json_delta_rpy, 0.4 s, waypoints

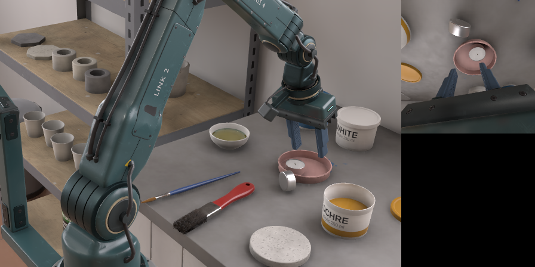R 489 40 67, 29 -3 -96, -18 98 -9, 48. Camera -407 -679 679, 58 67 -47, 77 -63 5

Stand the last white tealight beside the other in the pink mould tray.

{"arm": {"position": {"x": -10.5, "y": -5.3, "z": 5.9}, "rotation": {"roll": 0.0, "pitch": 7.9, "yaw": 30.6}, "grip": 0.50}}
